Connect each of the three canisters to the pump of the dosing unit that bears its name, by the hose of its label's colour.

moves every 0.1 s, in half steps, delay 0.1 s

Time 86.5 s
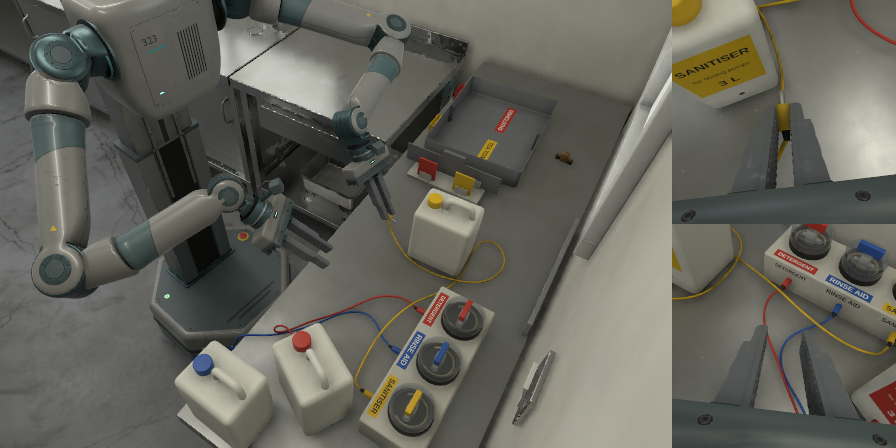C548 R499721419574566489483502401048e374696392 L537746469540584463432500427012e537674573

R595476552521514508500 L543574536493470493500
R603472560523516508500 L543574532495472493500e483546503
R605472560525516508500e636484549 L541564521497478493500e487536496
R607470561525516508500 L537546506497486495500
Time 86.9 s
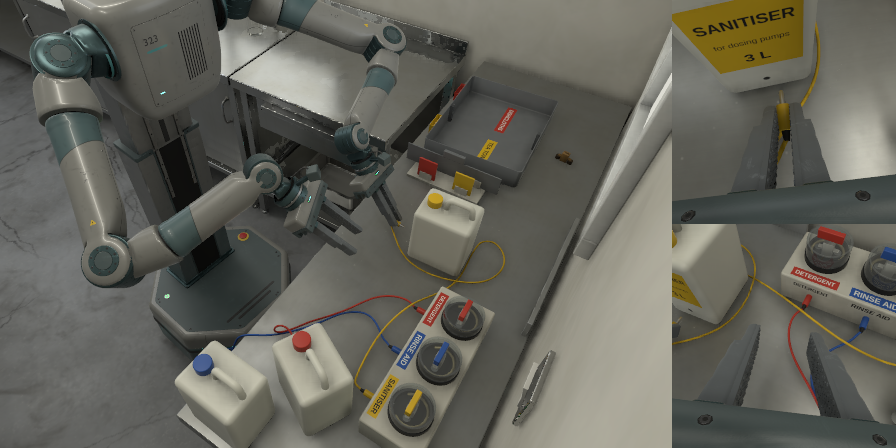C548 R517717429570571492474515405048e397696400 L545759474548582468445500417012e534682575

R608470559527514507500 L531530495498492498500
R607470563528514505500 L519514493
R607468563528514505500
R607470561526514502500
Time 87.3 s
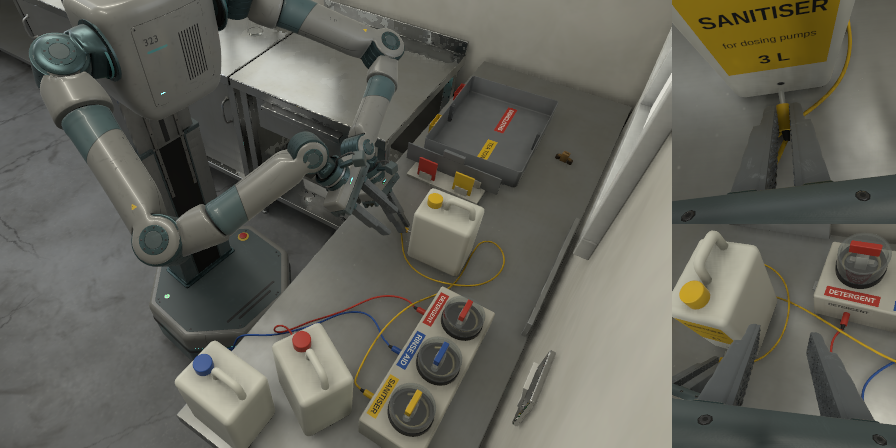C548 R537712439566575498464529411048e419691411 L549763474550581469448500415012e534684574

R607468561526514502500
R607470561526512500500
R606472558526512500500
R597490549520510499500
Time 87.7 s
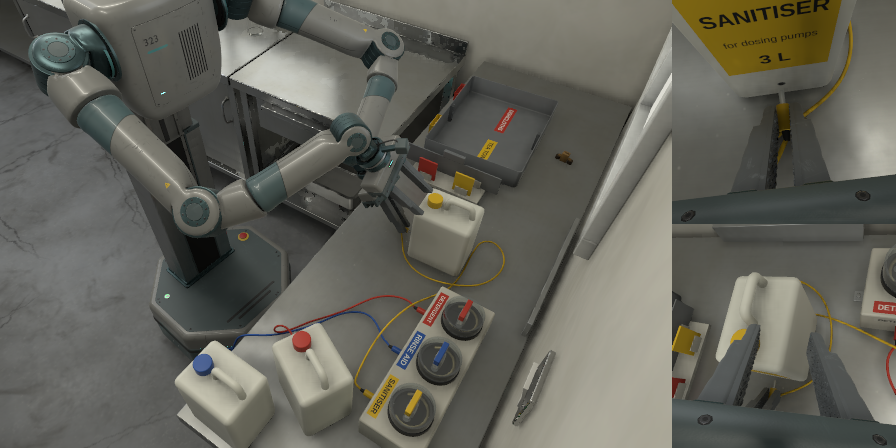C548 R557707450565576506457542420048e436684425 L549763474550581469448500415012e534684574

R587510539516508499500
R565528523
R545536512
R522528502
